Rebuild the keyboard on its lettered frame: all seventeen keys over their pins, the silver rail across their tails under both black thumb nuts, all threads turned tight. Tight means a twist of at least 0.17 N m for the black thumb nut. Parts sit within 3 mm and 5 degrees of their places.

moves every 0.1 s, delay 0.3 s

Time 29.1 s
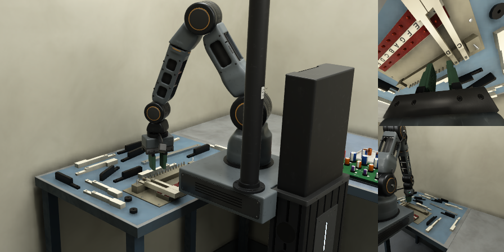C518 R475664661501600500405501468026e510538650

R503501541500538501500
R505509538501534500500
R506518533501529500500
R505523523501521500500
R503522515500514500500
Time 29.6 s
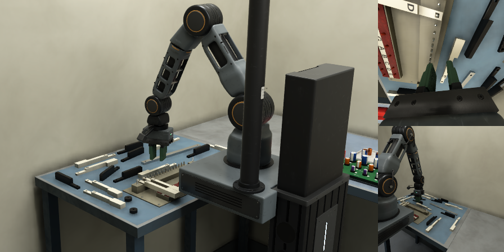C518 R474665682500600499407500537026e510541661

R501514506
R500505502
R501500500501500500500
hold
hold
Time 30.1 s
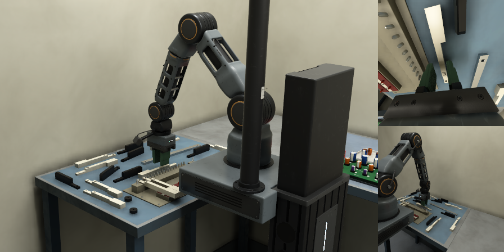C518 R476674693500600499425501567026e506548670

R499509500
R498517500
R498516500
R499509500
R500504499
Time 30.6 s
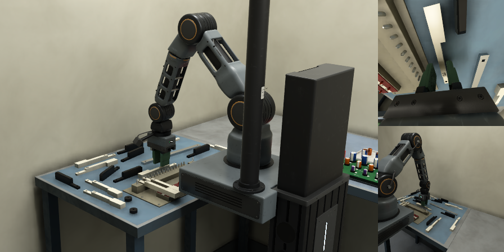C518 R476675693500600500426500567026e505549671

hold
hold
R500500500500500500474
hold
hold
